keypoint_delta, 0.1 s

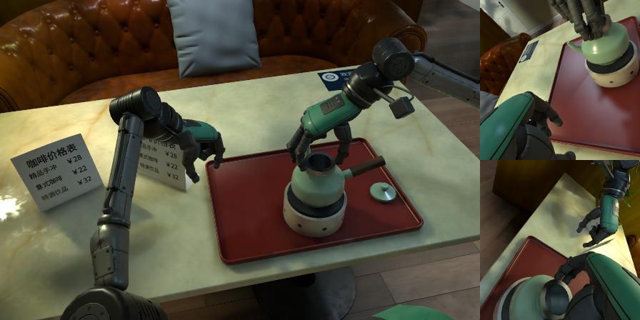R 134 480 520, 2 100 -1, -100 2 -7, 56, tips 15 10 124, 24 81 126, 7 82 125, -10 42 56, -22 42 51. L -92 511 537, 1 100 -2, -72 -1 -70, 25, tips 15 -19 125, 15 -74 126, 6 -44 74, -10 -40 66, -22 -39 59. Base. Camera 651, -3 67 74, 100 4 0

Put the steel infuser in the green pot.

R501493500504500499494500499t500496500i500504500m500504500r500500501l501499501 L500500500503500503497500497t500500500i500500500m500500501r500500500l500500500 B500500500
